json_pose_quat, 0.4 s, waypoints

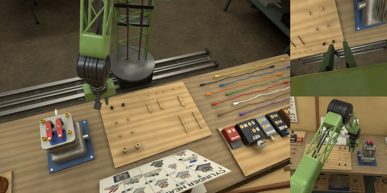R 942 -147 157, 0 0 -100, 29 -96 0, 25. Base. Camera 1339 -40 864, -53 9 -85, 4 100 9
{"arm": {"position": [0.942, -0.147, 0.157], "rotation": [0.001, -0.989, -0.149, -0.001], "gripper": 0.025}, "base": [0.000, 0.000, 0.000]}

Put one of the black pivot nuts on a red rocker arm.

{"arm": {"position": [0.868, -0.062, 0.038], "rotation": [0.002, -0.989, -0.149, -0.001]}}
